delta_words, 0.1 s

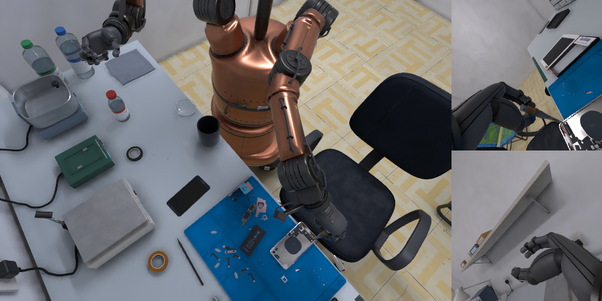R -251 410 446, 49 -15 -86, -87 -12 -48, 29, tips 13 18 105, 20 60 105, 5 60 105, -9 34 55. L 278 675 121, 18 98 -9, -74 20 64, 5, tips 7 -30 102, 18 -47 105, 5 -49 106, -8 -26 62. Camera 793, 3 88 47, 100 -3 0

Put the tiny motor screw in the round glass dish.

R right 0 open 1t500500500i500500500m500500500r500500500 L down 1 away 4 tipnear 2 ccw 6 tipleft 1 close 5t502494498i499504498m500503499r500500500
